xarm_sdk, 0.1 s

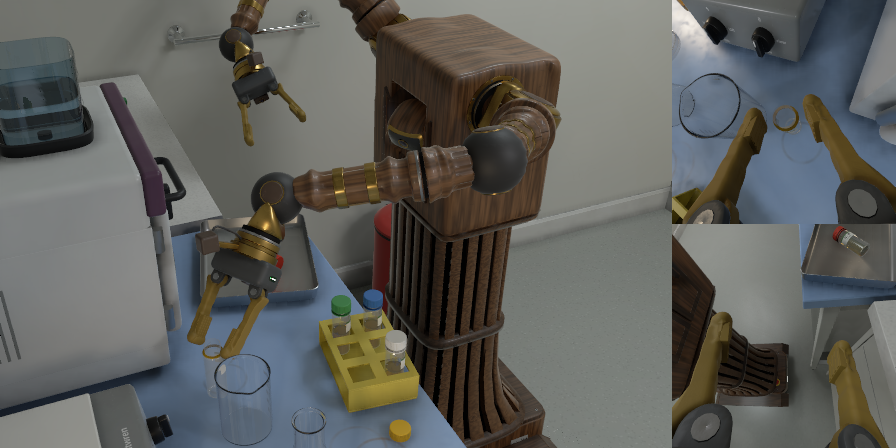R 379 -108 115, -10 82 -57, 93 -13 -35, 100. L 663 448 90, 59 39 -71, 56 -83 1, 41. Camera 833 1235 763, -34 -78 -53, -92 40 1
right.set_servo_cartesian([378.7, -107.7, 115.3, -148.6, -48.1, 57.4])
right.set_gripper_position(850)
left.set_servo_cartesian([663.2, 447.8, 89.7, 179.6, -44.9, 34.1])
left.set_gripper_position(345)

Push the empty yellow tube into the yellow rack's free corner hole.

right.set_servo_cartesian([378.6, -107.8, 115.3, -148.7, -48.1, 57.4])
left.set_servo_cartesian([668.6, 451.1, 79.9, 179.5, -45.0, 34.1])
